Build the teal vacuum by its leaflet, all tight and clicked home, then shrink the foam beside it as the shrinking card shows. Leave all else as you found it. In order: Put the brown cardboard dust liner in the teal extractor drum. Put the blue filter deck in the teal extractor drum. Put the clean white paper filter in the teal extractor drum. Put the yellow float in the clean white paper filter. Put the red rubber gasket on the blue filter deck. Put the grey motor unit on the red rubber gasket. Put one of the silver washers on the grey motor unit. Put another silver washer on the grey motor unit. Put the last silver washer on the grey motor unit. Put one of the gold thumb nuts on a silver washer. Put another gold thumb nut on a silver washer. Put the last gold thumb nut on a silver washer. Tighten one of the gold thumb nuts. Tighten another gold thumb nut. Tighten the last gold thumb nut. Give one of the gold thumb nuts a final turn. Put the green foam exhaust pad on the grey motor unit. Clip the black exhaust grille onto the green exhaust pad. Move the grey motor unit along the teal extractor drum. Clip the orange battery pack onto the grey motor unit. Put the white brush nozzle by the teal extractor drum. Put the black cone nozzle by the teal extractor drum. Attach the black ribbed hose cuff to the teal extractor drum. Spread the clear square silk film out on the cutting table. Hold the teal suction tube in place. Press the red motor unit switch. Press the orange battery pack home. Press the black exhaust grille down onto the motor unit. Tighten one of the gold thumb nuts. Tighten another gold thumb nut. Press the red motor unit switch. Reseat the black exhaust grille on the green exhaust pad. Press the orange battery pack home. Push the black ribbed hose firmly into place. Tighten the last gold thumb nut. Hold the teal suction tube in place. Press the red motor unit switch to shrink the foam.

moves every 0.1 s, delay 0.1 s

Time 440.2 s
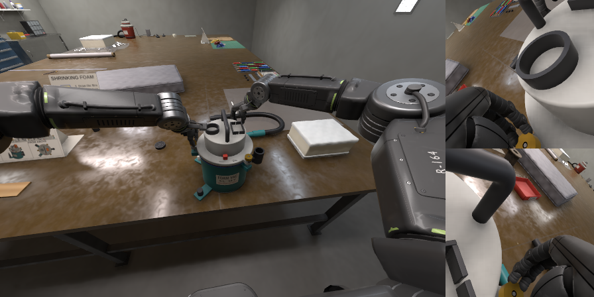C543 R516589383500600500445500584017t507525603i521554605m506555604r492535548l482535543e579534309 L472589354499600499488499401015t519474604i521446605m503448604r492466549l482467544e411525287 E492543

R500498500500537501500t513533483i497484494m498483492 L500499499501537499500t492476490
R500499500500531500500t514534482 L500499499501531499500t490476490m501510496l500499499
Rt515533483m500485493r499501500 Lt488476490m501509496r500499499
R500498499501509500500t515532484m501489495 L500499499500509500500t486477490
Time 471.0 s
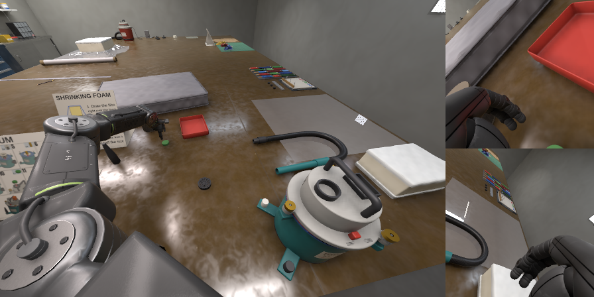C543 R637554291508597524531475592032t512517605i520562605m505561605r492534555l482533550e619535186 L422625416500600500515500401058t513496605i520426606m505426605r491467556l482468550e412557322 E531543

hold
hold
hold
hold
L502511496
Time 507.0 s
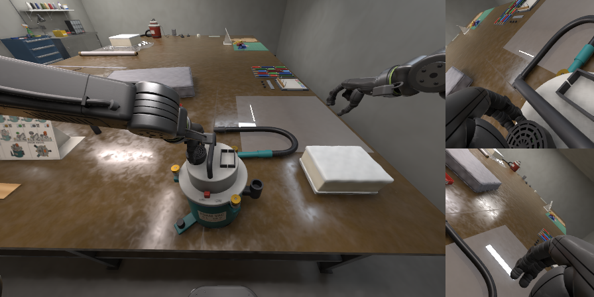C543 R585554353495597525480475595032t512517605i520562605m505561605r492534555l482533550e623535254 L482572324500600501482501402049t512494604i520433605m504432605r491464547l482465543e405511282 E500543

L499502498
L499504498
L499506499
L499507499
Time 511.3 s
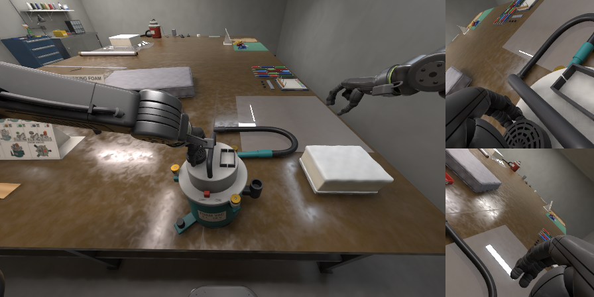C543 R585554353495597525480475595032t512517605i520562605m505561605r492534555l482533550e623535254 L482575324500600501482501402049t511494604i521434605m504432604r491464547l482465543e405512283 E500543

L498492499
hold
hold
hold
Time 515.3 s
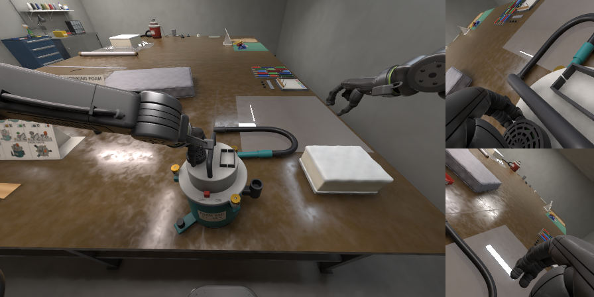C543 R585554353495597525480475595032t512517605i520562605m505561605r492534555l482533550e623535254 L482575324500600502482502402049t511494604i521434605m504432604r491464547l482465543e405513284 E500543

L498499499
hold
hold
L498499499
L498498499
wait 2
L498500499t503467494i498515498m500516497
L498501499t501488500i499505500m500506500
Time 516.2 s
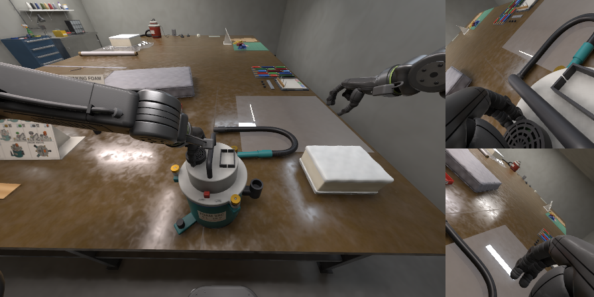C543 R585554353495597525480475595032t512517605i520562605m505561605r492534555l482533550e623535254 L481575324500600502482501402049t511494604i521433605m504432605r491464547l482465543e404512283 E500543

Lt500501500i500499500m500499500
Lt500501500
Lt500501500i500498500m500498500
Lt500501500i500498500m500498500
L499494498t500505499i499495500m500495500r500501501l500500501
L499485498t501508499i499489500m500489500r500501504l500501503e501492494
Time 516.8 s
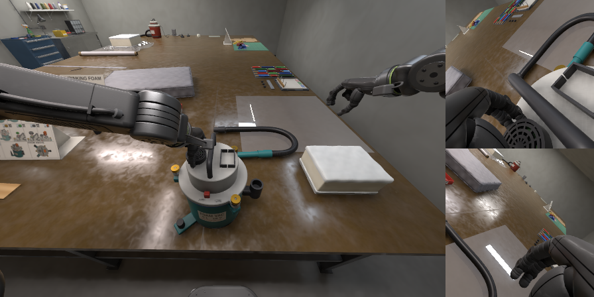C543 R585554353495597525480475595032t512517605i520562605m505561605r492534555l482533550e623535254 L481575324500600501482501402055t512497604i521431605m504429605r491464547l482465543e404513283 E500543

L499470499t501505500m501491500r500501503l500501502
L499461499t501501500i500495500m501496500r500502503l501501504
L499468498t500498501i500499500r500501504l500500503
Lr500501504
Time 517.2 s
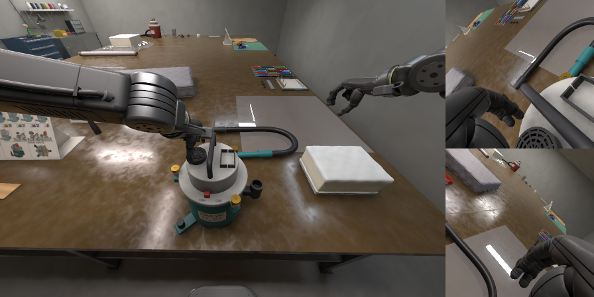C543 R585554353495597525480475595032t512517605i520562605m505561605r492534555l482533550e623535254 L481567323500600501482501402071t512503604i520420605m505420605r492465551l482466546e404510280 E500543

L499494499r500499503
Lr500500502l500500501
hold
hold
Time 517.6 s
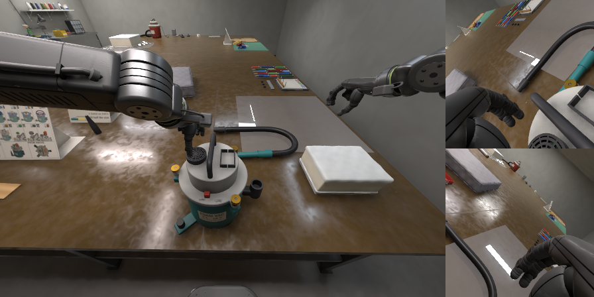C543 R585554353495597525480475595032t512517605i520562605m505561605r492534555l482533550e623535254 L481563323500600501482501402069t512501605i520420605m505420605r492466555l481466548e404508279 E500543

Lt504497501i500498500
Lt528482500i500490498m500492501r500501506l501501501
Lt546459489i501473489m500476497r499493528l501502511
Lt544439473i502465480m499463490r496458545l494484534
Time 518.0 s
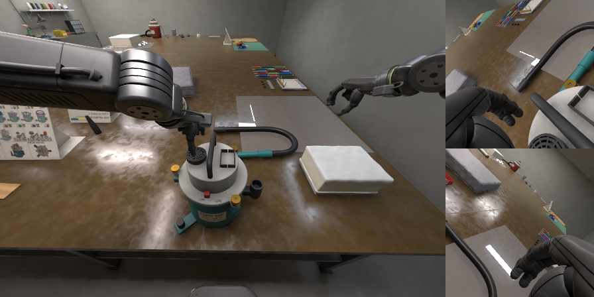C543 R585554353495597525480475595032t512517605i520562605m505561605r492534555l482533550e623535254 L481563323500600501482501402066t528493606i520414604m505416606r492467559l482467550e404508279 E500543

Lt515432461m498462482r494421527l484448533
Lt489447467i501486488m498479488r495419498l483431510
Lm499491492r497449480l489449492
Lt492490493i500501501m500498498l497482491
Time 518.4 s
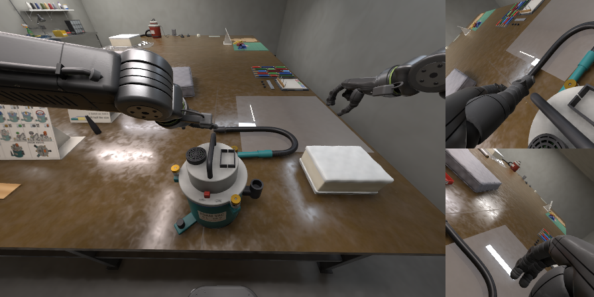C543 R585554353495597525480475595032t512517605i520562605m505561605r492534555l482533550e623535254 L481563323500600501482501402028t555420567i522382585m504376591r486387591l467411583e404508279 E500543

Lt497498499i499515509m500507505r500499498l500496497
Lt502502501i497534511m500527511r501517510l501506504
Lt503504503i497542503m500545507r502538512l505521506
Lt504505503i498534495m500543498r503545504l506534503
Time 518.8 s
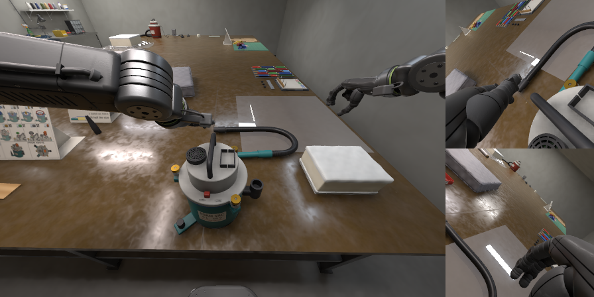C543 R585554353495597525480475595032t512517605i520562605m505561605r492534555l482533550e623535254 L481563323500600501482501402003t550415565i520406596m504393599r486390591l467406579e404508279 E500543

Li500517494m500526495r502536495l505531496
Lt502502501i500506497r501519494l503518494
Li500502498m500504498l501507496
Lr500502499
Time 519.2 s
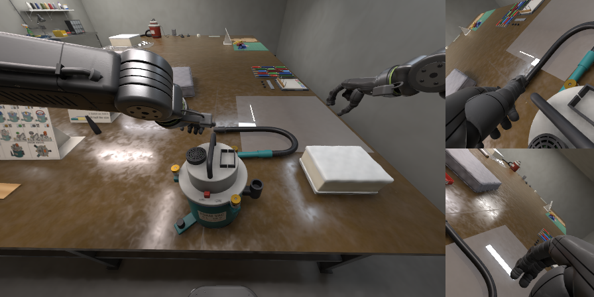C543 R585554353495597525480475595032t512517605i520562605m505561605r492534555l482533550e623535254 L481563323500600501482501402000t554420567i519431589m504428595r489433589l473441578e404508279 E500543

L501493498499506501500
L503481497497516503500
L505476497496525505500
L505481496495530506500e497505502
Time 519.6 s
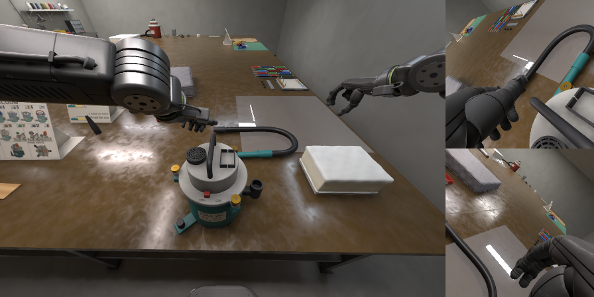C543 R585554353495597525480475595032t512517605i520562605m505561605r492534555l482533550e623535254 L482558323497600499468498405000t554420567i519432588m504430594r489434589l473442577e403509278 E500543

L506490496495531506500e498508506
L506495496495531505500e500509508
L506497496495531505500
L506497496495532506500
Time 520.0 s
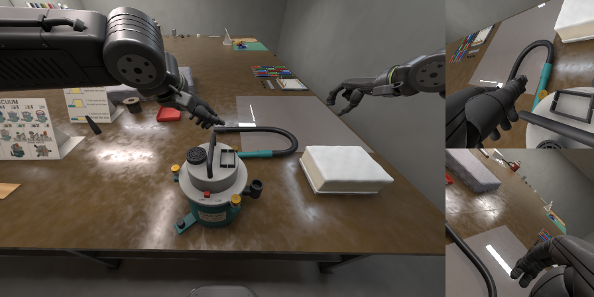C543 R585554353495597525480475595032t512517605i520562605m505561605r492534555l482533550e623535254 L484555322490599495439490421000t554420567i519432588m504430594r489434589l473442577e403511280 E500543

L506497496495532506500
L506497496495532506500
L507498496495531505500
L507498495495531505500e515501512
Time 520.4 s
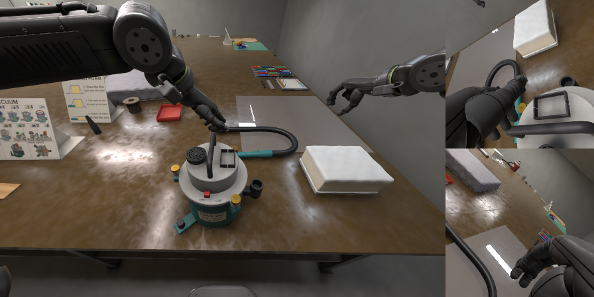C543 R585554353495597525480475595032t512517605i520562605m505561605r492534555l482533550e623535254 L487554321479598495414480454000t554420567i519432588m504430594r489434589l473442577e406515286 E500543

L506498495495532506500e518493508
L506498495495532506500e521488505
L505504495496528505500e519490505
L504516496497522504500e515496506
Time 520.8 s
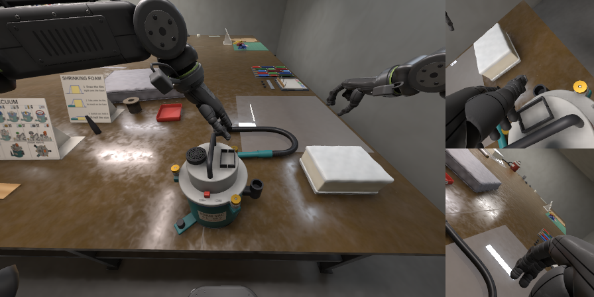C543 R585554353495597525480475595032t512517605i520562605m505561605r492534555l482533550e623535253 L489554320472596498405472486000t554420567i519432588m504430594r489434589l473442577e411513288 E500543

L502520497498515503500e509502507
L500515498
hold
hold
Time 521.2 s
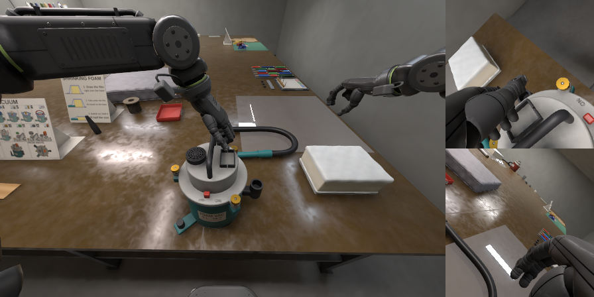C543 R585554353495597525480475595032t512517605i520562605m505561605r492534555l482533550e623535253 L490560319469595501405469503000t554420567i519432588m504430594r489434589l473442577e414513290 E500543

hold
hold
L499512499
L499524499
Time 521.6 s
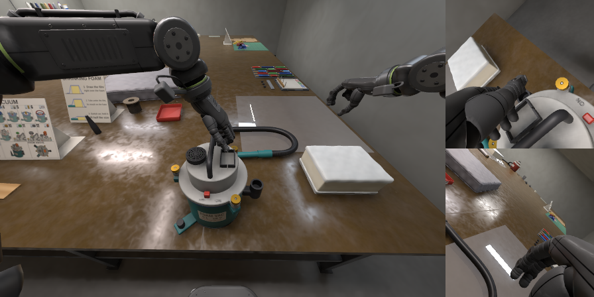C543 R585554353495597525480475595032t512517605i520562605m505561605r492534555l482533550e623535254 L490560319469595501405469503000t554420567i519432588m504430594r489434589l473442577e414513290 E500543

L499530499
L498528499e498509505
L496521498
L493514498
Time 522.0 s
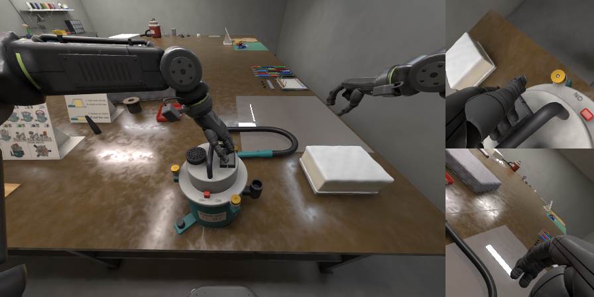C543 R585554353495597525480475595032t512517605i520562605m505561605r492534555l482533550e623535253 L490569319469595501405469503000t554420567i519432588m504430594r489434589l473442577e414516291 E500543

L489508498
L487503499
L489501499l500501499
Ll500503499
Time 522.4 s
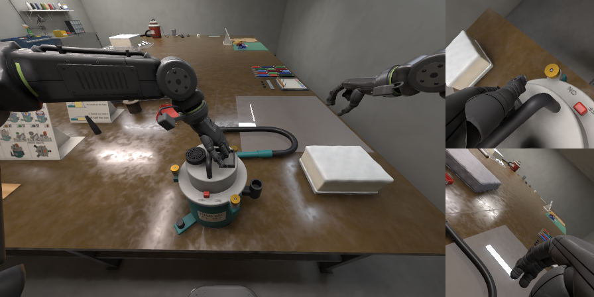C543 R585554353495597525480475595032t512517605i520562605m505561605r492534555l482533550e623535254 L487572319469595501405469503000t554420567i519432588m504430594r489434589l473439577e411518291 E500543

Ll500505499
hold
Ll501506499
Ll501507499
Li500511494m500512493r501512494l500505500
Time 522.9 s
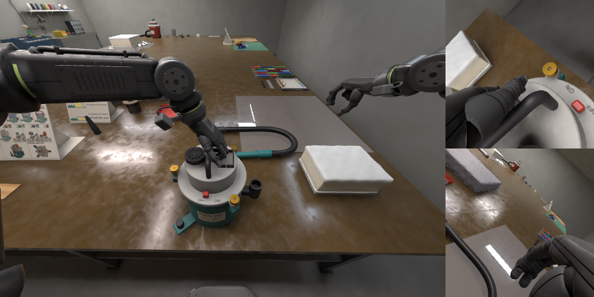C543 R585554353495597525480475595032t512517605i520562605m505561605r492534555l482533550e622535254 L486572319468595501405468504000t554420567i519432588m504430594r489434589l473438577e409518291 E500543

hold
Li500510494m501511493r501511493
Lm501510492r500499500
Li500499501m500509491r500498501
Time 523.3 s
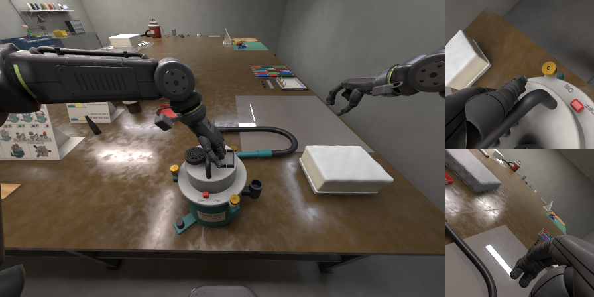C543 R585554353495597525480475595032t512517605i520562605m505561605r492534555l482533550e622535253 L485573319468595501405468504000t554420567i519443582m504442586r490445583l473438577e409518291 E500543

L497497499m500508491
Li499502498m500501499r500502498l501506496
Lt499499500i499503498m500502498r500503498
Lt497498499i500504497m500502497r500504497l500506496
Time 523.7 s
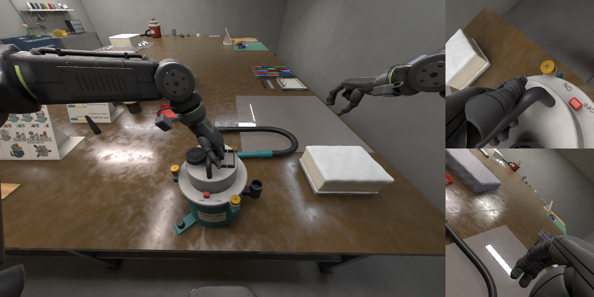C543 R585554353495597525480475595032t512517605i520562605m505561605r492534555l482533550e623535253 L485573319468595500405468504000t554420567i519443582m505449580r490444583l474439577e410518291 E500543

Lt496498499i500504497m500503496r500504497l500506496
Li500505496m500503496r500505496l500506496
L497496499t497499499i500505496m500503496r500504496
L497496499t496499499i500504496m500503496r500504497
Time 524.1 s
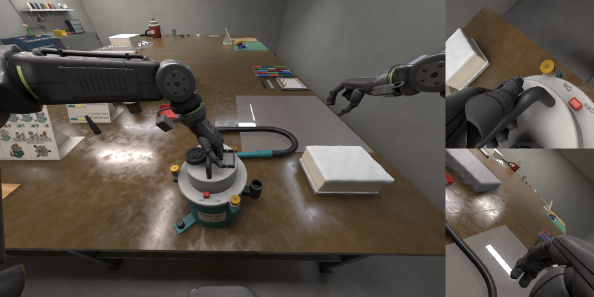C543 R585554353495597525480475595032t512517605i520562605m505561605r492534555l482533550e623535253 L485574319467595500406468504000t550418566i519447579m505451578r490449579l474440575e410518291 E500543

L496497499i500503497m500503496r500503497
L496497499t497499500i500503497m500502496r500503497
L496498499i500503497m500502496
Li500503497m500502496r500502497
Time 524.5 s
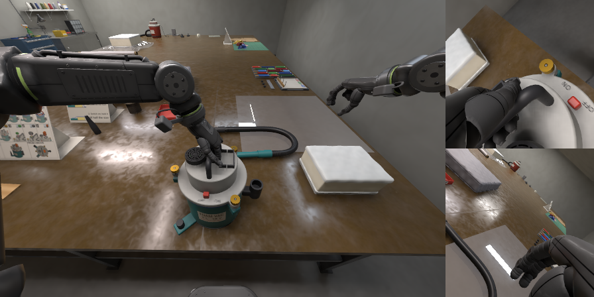C543 R585554353495597525480475595032t512517605i520562605m505561605r492534555l482533550e623535253 L485574319468595500405468504000t546416565i519451576m504455573r490453576l474441575e409519291 E500543

L497498499t503501501i500503497m500502496r500502497
Lt505502501i500502497m500502496r500502497
Lt507503502i500502497m500502496r500502497
Lt506503502i500502497m500501496r500502497
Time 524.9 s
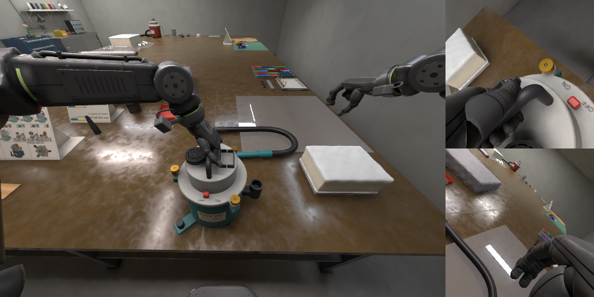C543 R585554353495597525480475595032t512517605i520562605m505561605r492534555l482533550e623535253 L485574319468595500405468503000t548416565i519455572m504457569r490455572l474442574e409519291 E500543

Li500502497m500501496r500502497
Li500502497m500501496r500502497
L497496499i500502497m500501496r500502497
L498493499i500502497m500501496r500502497
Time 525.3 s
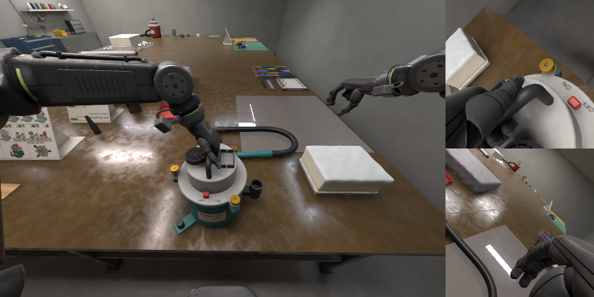C543 R585554353495597525480475595032t512517605i520562605m505561605r492534555l482533550e623535253 L485574319468595500405468503000t552418566i519457569m504458564r490457569l474442574e409519291 E500543

L498489499i500502496r500501497
L499484498m500501496r500501497
L499479498i500501496
L501473498r500501497e501490495
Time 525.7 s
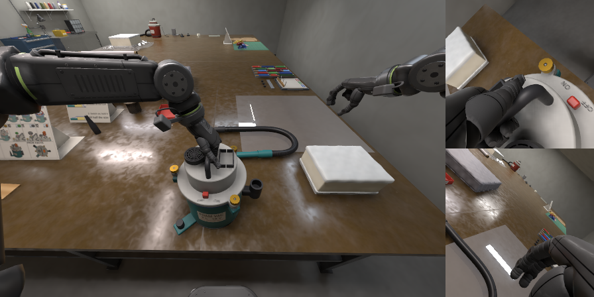C543 R585554353495597525480475595032t512517605i520562605m505561605r492534555l482533550e623535253 L484574318467594499406467503000t553418566i519458567m504459563r490458567l474442574e410519290 E500543

L502469497i500501496e501489494
L502468497m500501496r500501497e501489494
L503461497r500501497
L502467498i500501496
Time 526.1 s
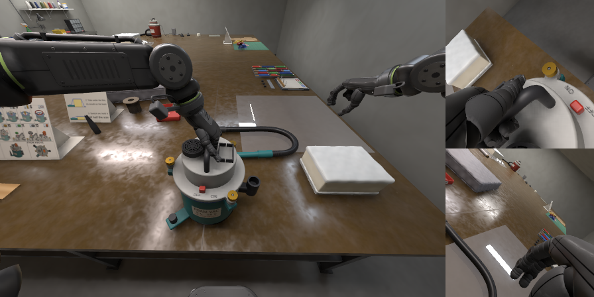C543 R585554352495597525480475595032t512517605i520562605m505561605r492534555l482533550e624535252 L485567318467594500406467503000t553418567i519459566m504459561r490459566l474443574e410516289 E500543

Lr500501497
Lm500500496
Lr500501497
hold
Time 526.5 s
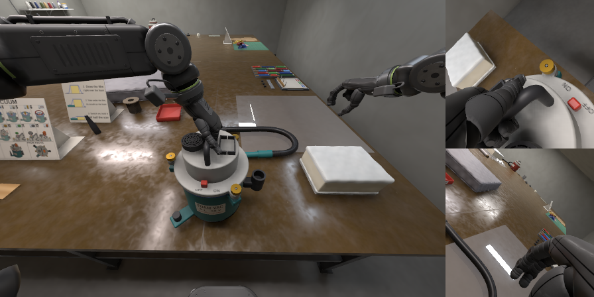C543 R585554352495597525480475595032t512517605i520562605m505561605r492534555l482533550e623535252 L485562319467594500406467503000t553418566i519459565m504459561r490459565l474443573e411514288 E500543

hold
Lr500501497
Li500501496
hold
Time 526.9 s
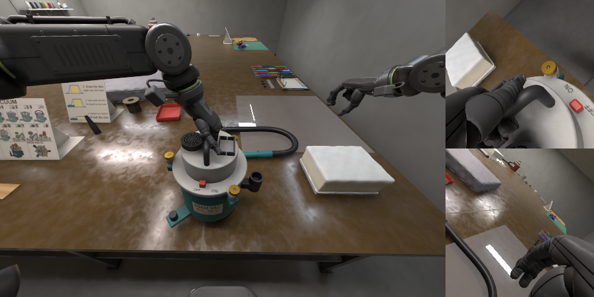C543 R585554352495597525480475595032t512517605i520562605m505561605r492534555l482533550e624535252 L485562319467594500406467503000t553418566i519459565m504459560r490459564l474444573e411514288 E500543

Lm500500496r500501497
hold
L501491496
L494493483502505497500r500501497
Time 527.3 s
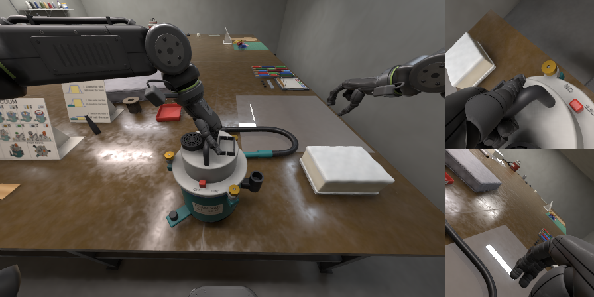C543 R585554352495597525480475595032t512517605i520562605m505561605r492534555l482533550e624535252 L485562318467594500406467503000t553419566i519459564m504459559r490459563l474444573e411514288 E500543

L483497463502512498500l500502499e474507486
L474500447502518498500r500501497e463510479
L470501439501521498500i500501496r500501497l500502499e462511476
L475501451500517498500e471510481
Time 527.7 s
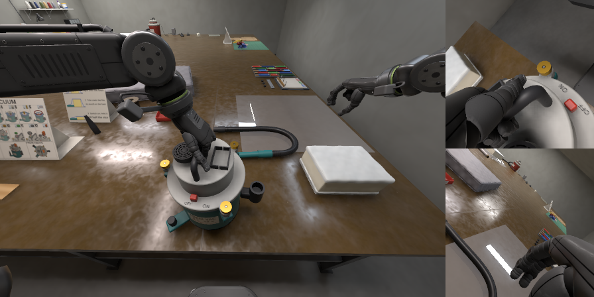C543 R585554352495597525480475595032t512517605i520562605m505561605r492534555l482533550e623535252 L479564307468594506407467516000t553419567i519459564m504459559r490459562l474445572e404515284 E500543

L486498471500510498500r500501497l500502499e483507489
L496495489i500501497m500500497e493502495
Li500501497m500500497e497501498
Li500500497m500500497
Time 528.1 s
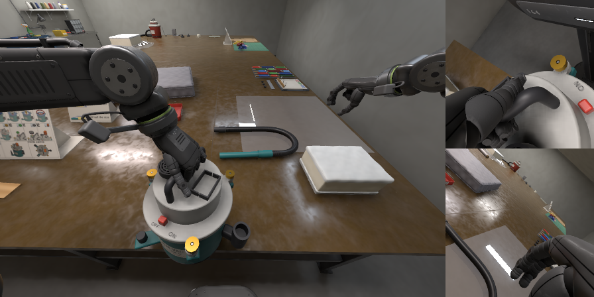C543 R586554353495597525480475595032t512517605i520562605m505561605r492534555l482533550e624535253 L474566299468594509410467528000t553419566i518461561m504459558r490459562l474445574e398518281 E500543

hold
Li500501496r500501497l500502499
Lm500500497l500502499
B501504498
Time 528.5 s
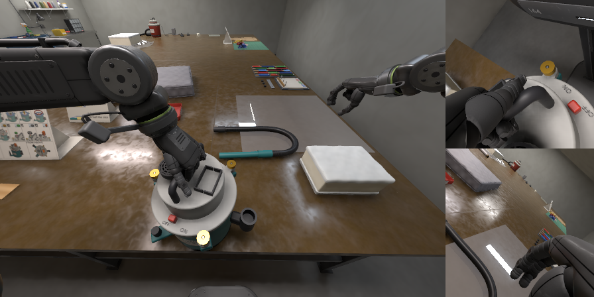C543 R585554352495597525480475595032t512517605i520562605m505561605r492534555l482533550e623535252 L474566298468594509410467527000t553419567i518460562m504459557r490460560l474447572e398518279 E500543

Lr500501497 B504513493
Lm500500497 B507523487
Li500500497m500500497 B510532482
B513540477
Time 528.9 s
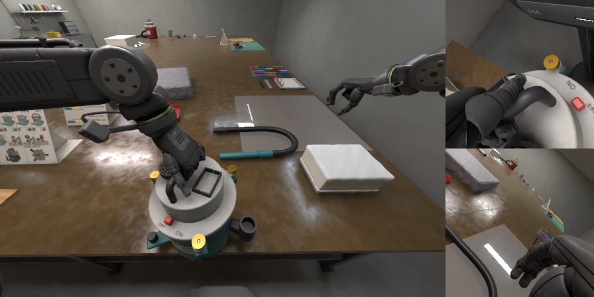C543 R585554353494597525480475595032t512517605i520562605m505561605r492534555l482533550e623535254 L474566299468594509410466527000t553419567i518461560m504459557r490460560l474448572e397518279 E500543

L498491498l500502499 B515548473
Lm500500497r500500497 B517554469
Li500501496 B519558467
L501491497501500497500m500500497l500502499 B520561465
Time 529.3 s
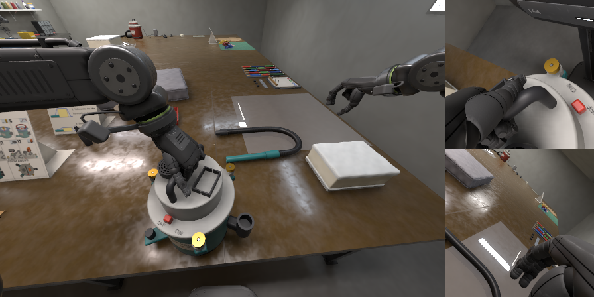C543 R585554353495597525480475595032t512517605i520562605m505561605r492534555l482533550e626535254 L474566299468594509410467527000t553419567i518461560m504459556r490460559l474449572e400518278 E500543

L501491499501500496500m500500497 B520563464
Le498500498 B521564463
Lm500500497 B521563464
Lr500500497l500502499 B519560466
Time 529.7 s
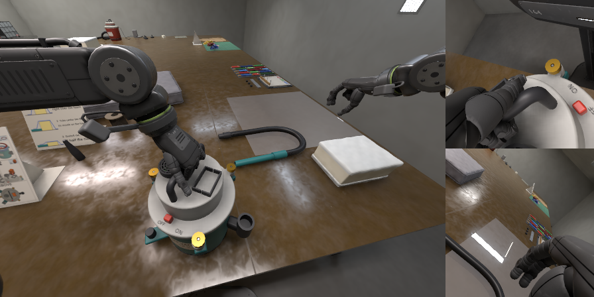C543 R586554353495597525480475595032t512517605i520562605m505561605r492534555l482533550e627535254 L474566299469595509409468527000t553419567i518462559m504459556r490460559l474450571e400518278 E500543

L502492497502500497500 B517555469
B516549472
B514542476
Li500500497m500500497l501502499 B511534480
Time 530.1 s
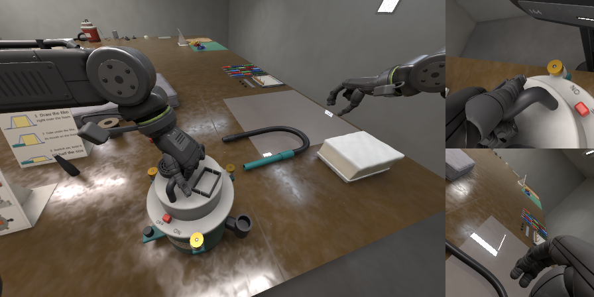C543 R586554352495597525480475595032t512517605i520562605m505561605r492534555l482533550e627535253 L475566299470595510409468527000t553419567i518462559m504459555r490459558l474451571e400518278 E500543

B507525485
Li501500497r500500497 B504516491
Lm500500497l500502499
hold
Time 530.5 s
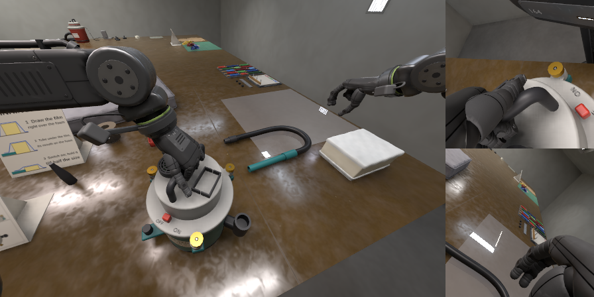C543 R586554352495597525480475595032t512517605i520562605m505561605r492534555l482533550e625535252 L475566298470595510409469527000t553419567i519462559m504460555r490459557l475452571e399518279 E500543

hold
hold
hold
Ll500502499
